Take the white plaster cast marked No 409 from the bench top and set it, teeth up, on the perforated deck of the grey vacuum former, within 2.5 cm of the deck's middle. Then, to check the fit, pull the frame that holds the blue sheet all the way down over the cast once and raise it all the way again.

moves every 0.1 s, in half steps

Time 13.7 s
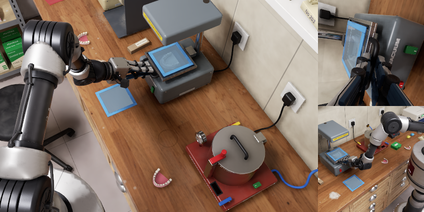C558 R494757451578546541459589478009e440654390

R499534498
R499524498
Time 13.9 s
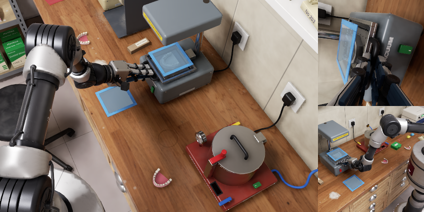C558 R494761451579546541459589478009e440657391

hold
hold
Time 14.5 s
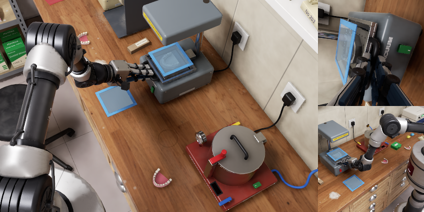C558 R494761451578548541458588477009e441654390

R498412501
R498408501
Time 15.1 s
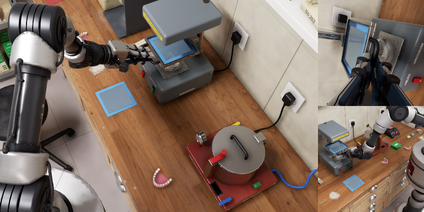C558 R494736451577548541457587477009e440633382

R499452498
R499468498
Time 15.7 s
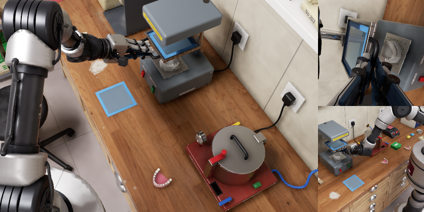C558 R494729451578548541458588477009e440629380

R500496500
R497502499502500499500
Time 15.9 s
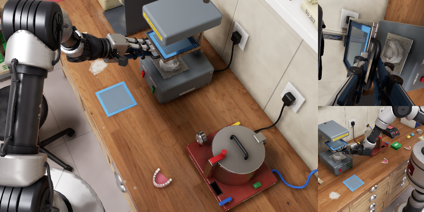C558 R494728452578547541458588478017e440629380

R495506498
R487502493
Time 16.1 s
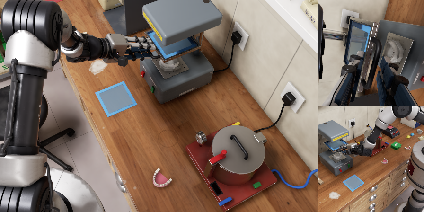C558 R494728452578547541458588478032e440629380

R477492487
R457476476
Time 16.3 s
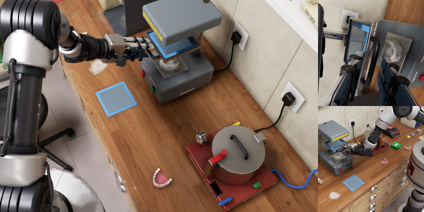C558 R492727451578547542458588478032e438628380

R439466467
R424456462
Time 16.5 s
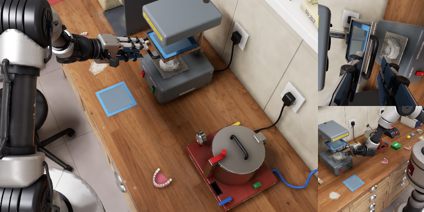C558 R486724447578547542458588478032e435624377

R422454458
R434460463
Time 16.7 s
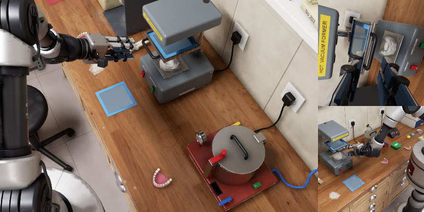C558 R478719443578547542458588478032e430619373

R453472473
R474488487
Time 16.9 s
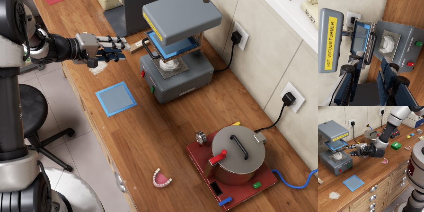C558 R472716440578547542458588478032e427616370

R491496496
hold
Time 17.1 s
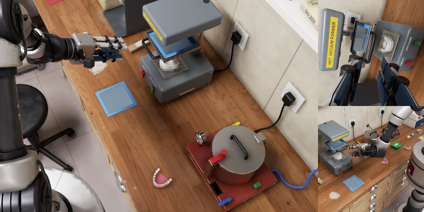C558 R471715439578547542458588478032e426615370

hold
hold
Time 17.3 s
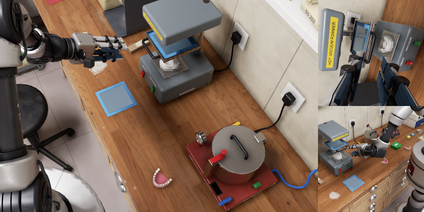C558 R471715439578547541458588478032e426615370

hold
hold
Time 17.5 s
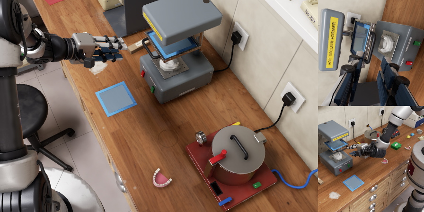C558 R471715439578547541458588478032e426615370

hold
hold
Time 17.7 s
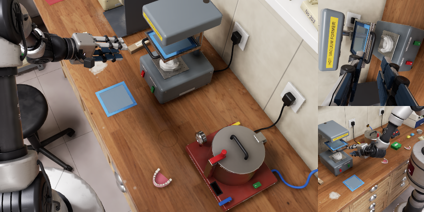C558 R471715439578547541458588478032e426615370

hold
hold
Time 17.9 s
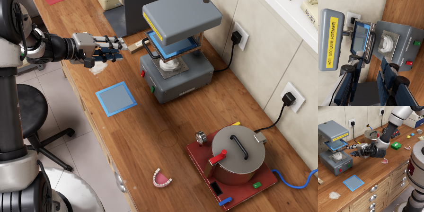C558 R471715439578547541458588478032e426615370

done
